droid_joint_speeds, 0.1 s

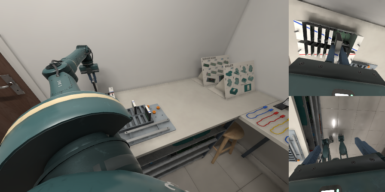R joints 114 37 -90 107 -67 98 -108, 398 -124 313, 0 0 -100, 0 -100 0, 110. L joints 78 98 -69 38 -96 97 15, 156 808 203, 0 0 -100, 97 -25 0, 14. Torso joints 390. Base. Head 54 36. Camera 81 71 533, 48 65 -59, 81 -59 0

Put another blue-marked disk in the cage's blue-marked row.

[0.00, 0.00, 0.00, 0.00, 0.00, 0.00, 0.00, 0.00, -0.11, 0.03, -0.81, 0.03, 0.74, -0.55, 0.02, 1.00, 0.000, 0.000, 0.000, 0.00, 0.00, 0.00]
